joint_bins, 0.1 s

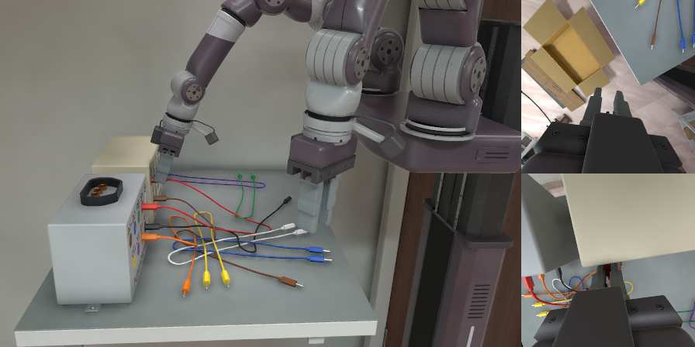R joints -14 59 5 81 -14 18 26, 585 -77 125, 30 -1 -95, 1 -100 1, 12. L joints 40 20 14 117 7 28 -92, 321 397 239, 5 -4 -100, -71 -70 0, 25. Torso joints 860. Base. Camera 465 989 524, -10 -93 -34, -99 10 4

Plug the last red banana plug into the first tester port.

127 125 130 132 128 129 129 0 128 128 128 128 128 128 127 67 128 128 128 128
